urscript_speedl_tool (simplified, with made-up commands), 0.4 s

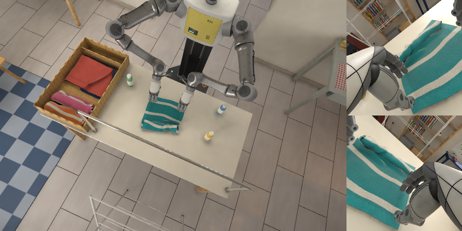R 11 1344 633, -2 100 -9, -23 -10 -97, 47, tips 13 19 134, 25 81 135, 7 85 135, -11 85 131. L 197 1344 575, -3 100 -9, 37 10 93, 53, tips 13 -17 134, 25 -88 136, 6 -85 136, -11 -85 131. Base. Camera 2218, 10 93 34, 99 -10 0

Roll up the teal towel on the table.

right: speedl(in_tool([-0.004, -0.007, 0.026, 0.06, -0.01, 0.00]), a=5)
right: rq_move(168)
right: set_thumb([-0.001, 0.002, 0.000])
right: set_index([0.000, -0.005, 0.000])
right: set_middle([0.000, -0.013, 0.000])
right: set_ring([0.000, -0.014, 0.000])
left: speedl(in_tool([0.000, 0.004, 0.026, -0.06, 0.00, 0.05]), a=5)
left: rq_move(163)
left: set_thumb([0.000, -0.006, 0.000])
left: set_index([0.000, 0.019, 0.000])
left: set_middle([0.000, 0.013, 0.000])
left: set_ring([0.000, 0.009, 0.000])
set_base([0.000, 0.000, 0.000])
